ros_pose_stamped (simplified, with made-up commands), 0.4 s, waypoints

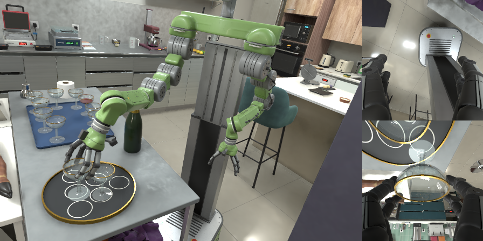R 781 -151 199, 46 -18 -87, 34 94 -1, 83, tips 19 -51 147, 18 48 147, -18 46 147, -18 -48 147. L 133 187 5, 0 0 -100, 0 -100 0, 126, tips 18 74 147, 18 -74 147, -18 -74 147, -18 74 147. Base. Camera 1249 435 744, -82 -40 -42, -49 86 14
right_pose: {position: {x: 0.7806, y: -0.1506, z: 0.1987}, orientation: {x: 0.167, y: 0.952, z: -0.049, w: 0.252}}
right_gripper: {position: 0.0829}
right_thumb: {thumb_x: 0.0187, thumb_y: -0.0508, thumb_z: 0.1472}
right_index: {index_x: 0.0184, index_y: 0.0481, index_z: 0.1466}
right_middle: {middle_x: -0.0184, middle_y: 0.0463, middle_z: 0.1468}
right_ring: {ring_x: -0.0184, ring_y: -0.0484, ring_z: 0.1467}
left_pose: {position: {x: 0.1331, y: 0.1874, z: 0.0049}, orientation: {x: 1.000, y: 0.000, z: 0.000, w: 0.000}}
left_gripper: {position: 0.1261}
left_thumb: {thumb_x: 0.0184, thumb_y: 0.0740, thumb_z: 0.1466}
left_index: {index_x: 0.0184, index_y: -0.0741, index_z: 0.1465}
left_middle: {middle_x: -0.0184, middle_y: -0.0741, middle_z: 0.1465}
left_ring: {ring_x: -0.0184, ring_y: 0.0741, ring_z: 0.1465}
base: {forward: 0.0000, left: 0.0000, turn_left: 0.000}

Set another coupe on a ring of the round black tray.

right_pose: {position: {x: 0.7808, y: -0.1505, z: 0.1311}, orientation: {x: 0.167, y: 0.952, z: -0.048, w: 0.254}}
right_gripper: {position: 0.0679}
right_thumb: {thumb_x: 0.0187, thumb_y: -0.0384, thumb_z: 0.1471}
right_index: {index_x: 0.0194, index_y: 0.0280, index_z: 0.1456}
right_middle: {middle_x: -0.0174, middle_y: 0.0284, middle_z: 0.1449}
right_ring: {ring_x: -0.0174, ring_y: -0.0274, ring_z: 0.1449}
left_pose: {position: {x: 0.1330, y: 0.1874, z: 0.0049}, orientation: {x: 1.000, y: 0.000, z: 0.000, w: 0.000}}
base: {forward: 0.0000, left: -0.0001, turn_left: 0.000}
